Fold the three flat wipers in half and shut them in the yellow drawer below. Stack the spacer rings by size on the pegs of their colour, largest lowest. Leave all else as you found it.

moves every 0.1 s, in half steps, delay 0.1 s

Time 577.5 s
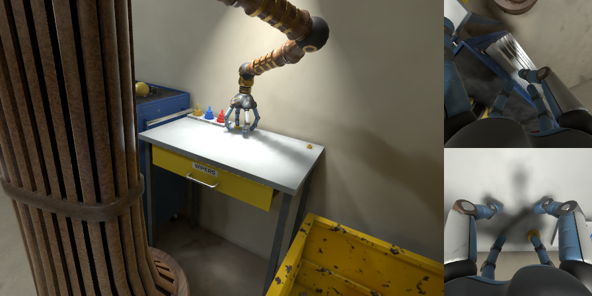C524 R535612573500600501478499598097t500442679i558500679m500558679r443500679e574497487 L362576563500600500457500410020t500514679i640500661m500474679r455500679e265491528

hold
Rm501496500
hold
R501500497t500502500i498500500r502500500
R501492497t500508500i492500500m500498499r508500500
R501484497t500511500i489500500r512500500
R500484504t500511500i489500500r512500500
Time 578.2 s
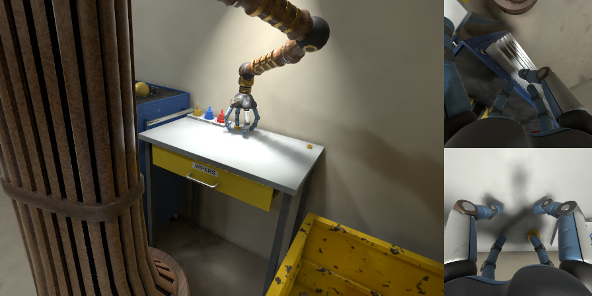C524 R535611573500600501478499598093t500445679i555500679m500558679r445500679e575496487 L362576563500600500457500410020t500514679i640500661m500474679r455500679e265491528

R496488514t500511500i489500500r512500500
R495492524t500501500i499500500m500497500r501500500
R494492531t500503499i494500498m500489499r506500498
R493494532t500504500i496500500m500496500r504500500
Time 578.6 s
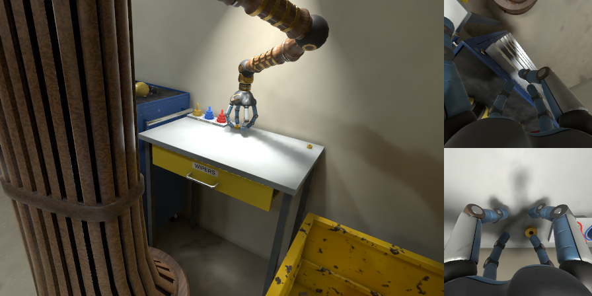C524 R534609576500600500478500598079t500458679i543500679m500556679r458500679e574496489 L362576563500600500457500410020t500514679i640500661m500474679r455500679e265491528

R492496530497500499500t500504500m500493500
R493500529t500503501i498500501m500491501r502500501e479500537
R494502531i498500500m500489500e481500531
R493502524t500502499i497500499m500498499r503500499
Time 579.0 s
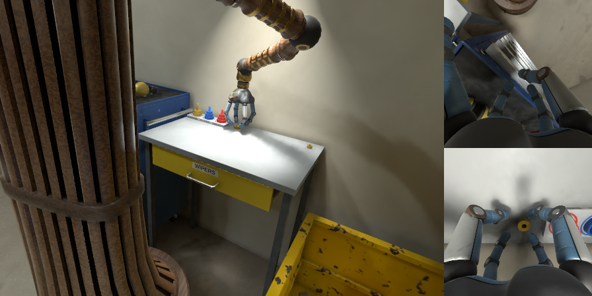C524 R533609583500600498478502598066t500461679i540500679m500547679r461500679e570496496 L362576563500600500457500410020t500514679i640500661m500474679r455500679e265491528

R495502516t500507498i490500497m500495497r509500497
R498510508t500501500i501500500m500499500r500501500
R500518500t500502499i498500499m500495499r502500499
R501520497t500496501i504500502m500498502r495500502
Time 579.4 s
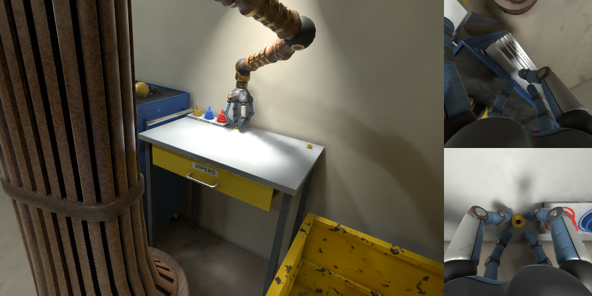C524 R532610588500600498478502597055t500466678i534500677m500540677r467500677e568497500 L362576563500600500457500410020t500514679i640500661m500474679r455500679e265490528

R501516497r497500501
R501512497
R501508497
hold
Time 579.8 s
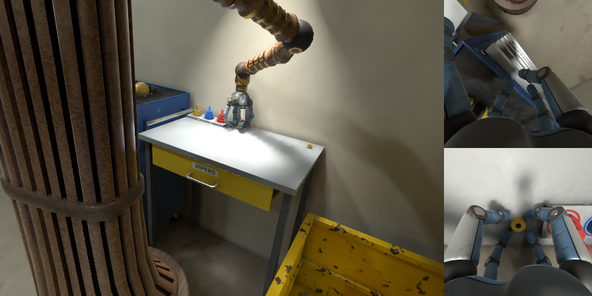C524 R532614588500600499478501598057t500462679i538500679m500538679r463500679e566499500 L362576563500600500457500410020t500514679i640500661m500474679r455500679e265490528

hold
Rt500502500i497500500m500497500r502500500
Rt500504500i495500500m500495500r504500500
Rt500504500i495500500r504500500
R500500496500500500500t500504500i495500500m500494500r504500500
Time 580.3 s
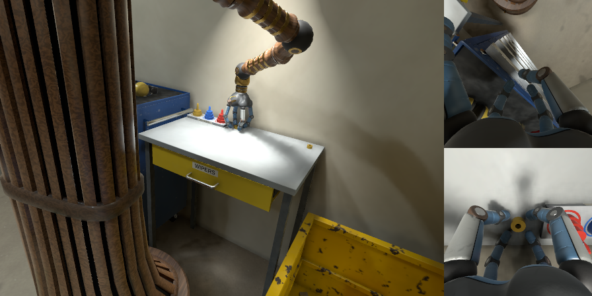C524 R532614588500600499478501598054t500464679i535500679m500537679r464500679e566500500 L362576563500600500457500410020t500514679i640500661m500474679r455500679e265490528

Rt500504500i495500500m500494499r504500500
Rt500504500i495500500m500494499r504500500
Rt500504500i495500499m500494499r505500500
Rt500504500i495500500m500495500r505500500
